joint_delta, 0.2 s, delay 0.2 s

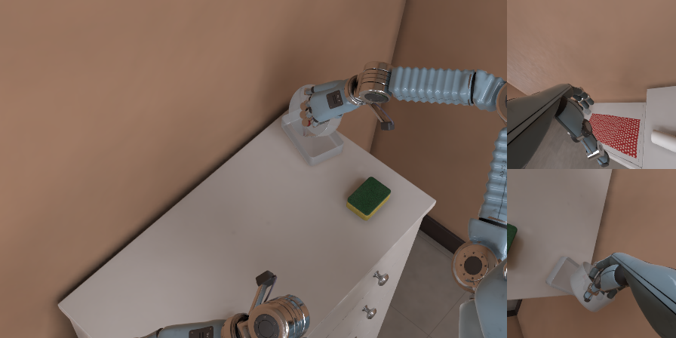R joints 55 135 -76 101 100 -42 -31, 281 -673 158, -41 -57 -71, 88 -5 -48, 3, tips 17 75 125, 25 94 127, 6 94 126, -11 91 122, -28 96 106. L joints 104 38 -50 81 57 -97 58, 620 -4 348, 0 0 -100, -100 0 0, 108, tips 16 -23 126, 25 -155 127, 6 -155 127, -11 -156 122, -28 -156 103. Torso joints 425. Camera 526 441 1526, -3 -57 -82, -100 3 2

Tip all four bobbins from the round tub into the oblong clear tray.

R419485570565296452639497t500506498i499496499m500500500r500499500l500499500
